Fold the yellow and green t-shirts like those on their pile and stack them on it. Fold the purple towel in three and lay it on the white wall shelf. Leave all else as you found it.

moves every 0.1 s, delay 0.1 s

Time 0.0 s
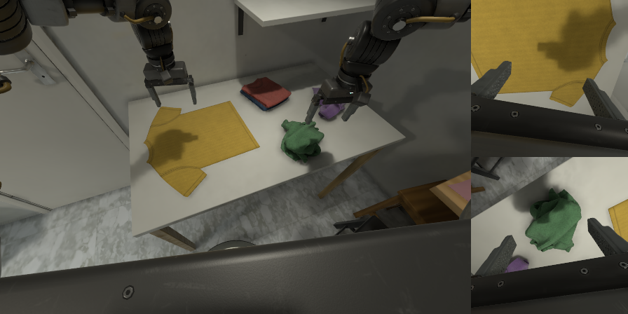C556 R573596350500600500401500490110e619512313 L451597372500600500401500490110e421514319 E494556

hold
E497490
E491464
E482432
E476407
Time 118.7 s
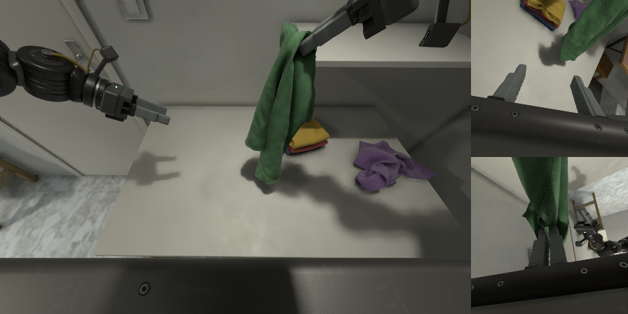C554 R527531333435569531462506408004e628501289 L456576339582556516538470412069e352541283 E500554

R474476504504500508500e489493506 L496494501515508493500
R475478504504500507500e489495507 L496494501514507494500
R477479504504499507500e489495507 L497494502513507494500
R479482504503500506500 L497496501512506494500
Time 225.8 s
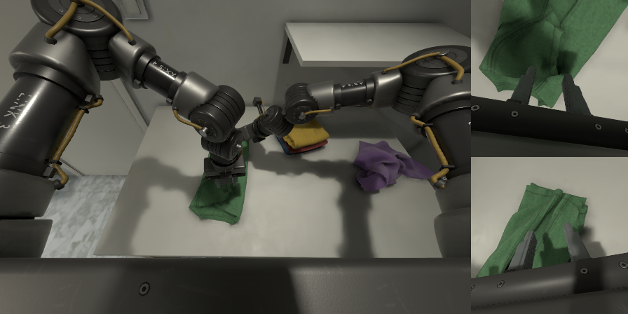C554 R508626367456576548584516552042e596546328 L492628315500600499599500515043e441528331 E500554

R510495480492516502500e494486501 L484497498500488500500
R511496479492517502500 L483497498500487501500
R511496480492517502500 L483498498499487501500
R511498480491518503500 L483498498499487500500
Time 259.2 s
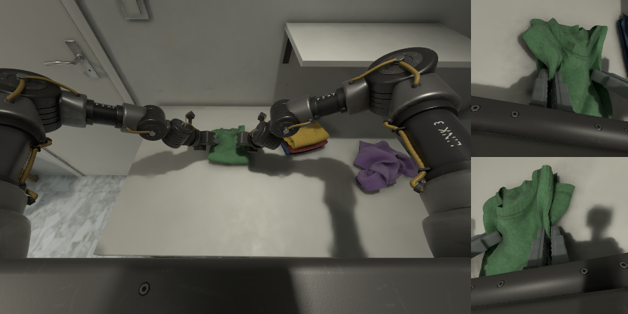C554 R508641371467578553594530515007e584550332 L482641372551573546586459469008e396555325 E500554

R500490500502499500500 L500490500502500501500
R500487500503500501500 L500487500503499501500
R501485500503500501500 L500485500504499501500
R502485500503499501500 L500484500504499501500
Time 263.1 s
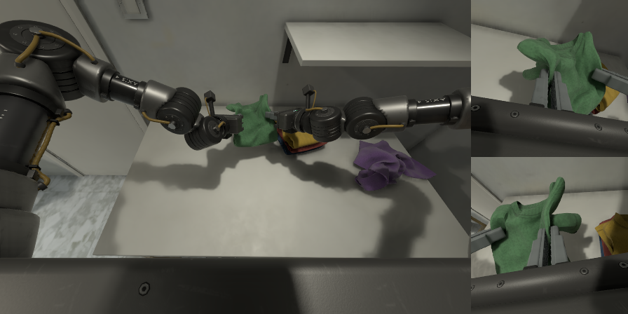C554 R531604373445544571583523550006e627545310 L504604370541543580591475467007e418539331 E500554

hold
hold
hold
hold
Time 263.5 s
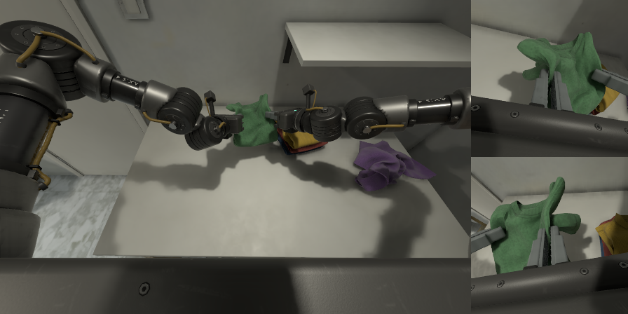C554 R531604373445544571583523550006e627545310 L504604370541543580591475467007e418539331 E500554

hold
hold
hold
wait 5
R506498497500498500500 L506498496
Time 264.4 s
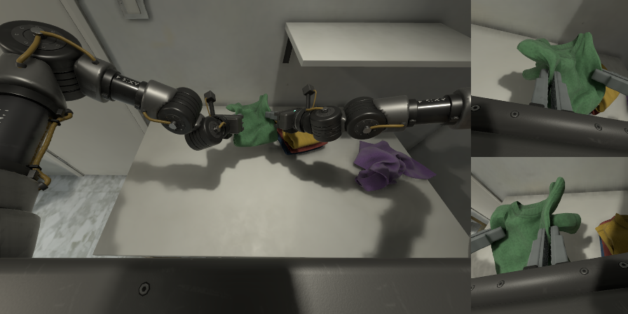C554 R531604373445544571583523550006e627545310 L504604370541543580591475467007e418539331 E500554

R513496494499497501500 L513496492499499499500
R520494491499496501500 L521494487
R523493489499495501500 L524493485499498499500
R526493488498494501500 L526493485499498499500
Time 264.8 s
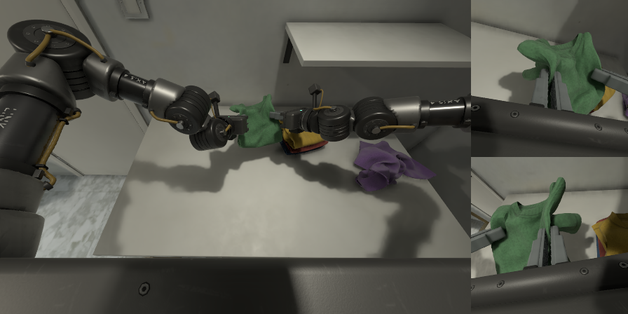C554 R538602370441545567580525554006e634545303 L511602365541544580591473468006e428539333 E500554

R527494489498494501500 L527494486499498499500
R527495490499495501500e521496473 L528495487499498499500e549495498
R527497491499495501500 L529497489499498499500e549487494
R529498492499495501500 L531498491e550484491
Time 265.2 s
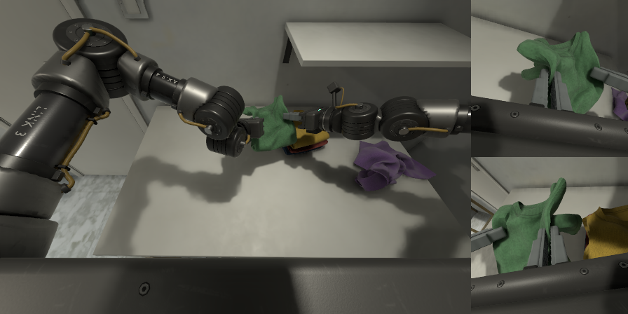C554 R548600366436545562576527559006e643543292 L521600361540544580591471470006e447537332 E500554

R533500493500495501500e521511469 L533500492500498499500e545492490
R536500494500495501500e520512467 L537500492e543501490
R539501495500495501500 L540500493e542504489
R539500497500495501500 L540500494501499499500
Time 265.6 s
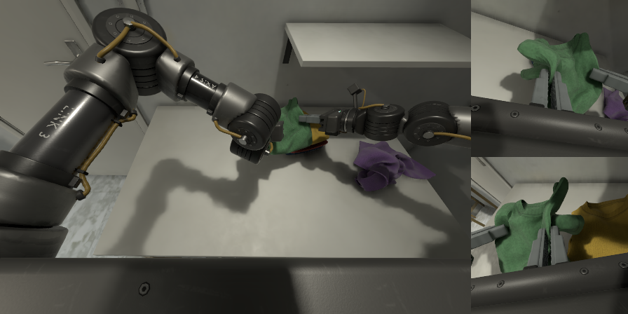C554 R563600363431544557571529564006e651547279 L537600357539544581591470472006e465536328 E500554

R539500497500495501500 L539499494
R536499499500496501500 L537500495501499499500
R533500501500496501500 L533500497501499499500
R527500504501497500500 L528500500501499499500e519514493
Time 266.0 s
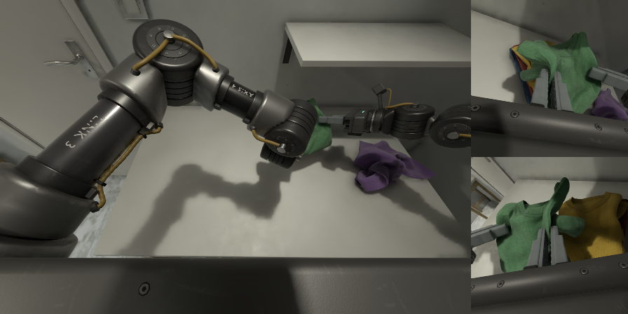C554 R577600362427543553567530568006e655548271 L551600355538543582591469473006e479539323 E500554

R521500507501497500500 L521500503501499499500e508525500
R512501511501498500500 L512501507502499500500e501524502
R505503514502499500500 L505503512502499500500e497516503
R501506519503500500500 L501505519503499500500e493510504
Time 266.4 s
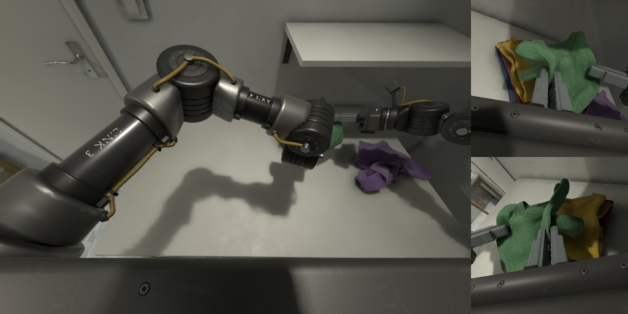C554 R585601365425542551565529571006e654549272 L559601357537541583592470475006e480547322 E500554

R500509523503501500500 L499508523503500501500e488510506
R498509526503502500500 L498509526503500501500e487509506
R497508526 L496508527502499501500e488509506
R496506524502501500500 L496506524e488508505
